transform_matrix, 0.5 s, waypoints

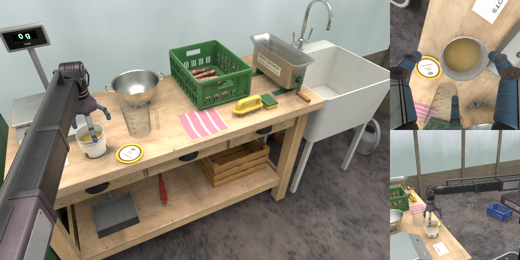R 271 811 1017, 1 0 -100, 4 100 0, 138, tips 0 -77 146, 67 39 147, -66 39 146. Camera 315 -136 1720, 29 70 -65, 91 -41 -3
matrix: -0.999 0.044 0.007 0.271 0.044 0.999 -0.002 0.811 -0.007 -0.001 -1.000 1.017; gripper: 0.138; thumb: 0.000 -0.077 0.146; index: 0.067 0.039 0.147; middle: -0.066 0.039 0.146

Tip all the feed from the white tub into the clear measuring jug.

matrix: -1.000 -0.019 0.002 0.253 -0.019 1.000 -0.001 0.822 -0.002 -0.001 -1.000 1.017; thumb: 0.000 -0.076 0.146; index: 0.066 0.038 0.147; middle: -0.066 0.038 0.146
